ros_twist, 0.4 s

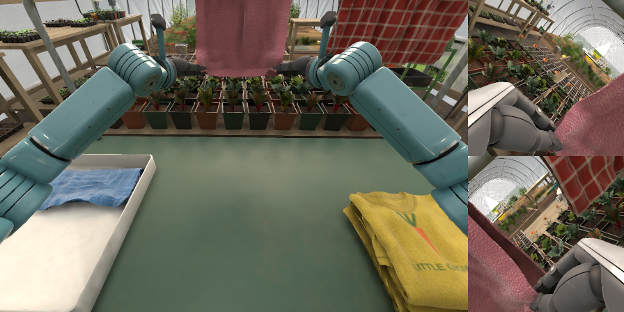R 771 -125 288, 61 76 -22, 72 -65 -26, 0, tips 15 37 125, 22 49 125, 7 48 125. L 777 95 283, 61 -76 -22, -72 -64 26, 0, tips 17 -41 126, 22 -55 127, 6 -47 125. Base. Head 0 40. Camera 205 0 453, 77 0 -64, 0 -100 0

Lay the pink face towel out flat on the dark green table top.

right_twist: {linear: {x: -0.135, y: 0.006, z: 0.113}, angular: {x: 0.00, y: 0.02, z: -0.01}}
right_gripper: {position: 0.000}
right_thumb: {thumb_x: 0.000, thumb_y: 0.000, thumb_z: 0.000}
right_index: {index_x: 0.000, index_y: 0.000, index_z: 0.000}
right_middle: {middle_x: 0.000, middle_y: 0.000, middle_z: 0.000}
left_twist: {linear: {x: -0.142, y: 0.005, z: 0.115}, angular: {x: 0.00, y: 0.00, z: 0.00}}
left_gripper: {position: 0.000}
left_thumb: {thumb_x: 0.000, thumb_y: 0.000, thumb_z: 0.000}
left_index: {index_x: 0.000, index_y: 0.000, index_z: 0.000}
left_middle: {middle_x: 0.000, middle_y: 0.000, middle_z: 0.000}
cmd_vel: {linear: {x: 0.000, y: 0.000}, angular: {z: 0.000}}
head: {pan: 0.00, tilt: 0.00}
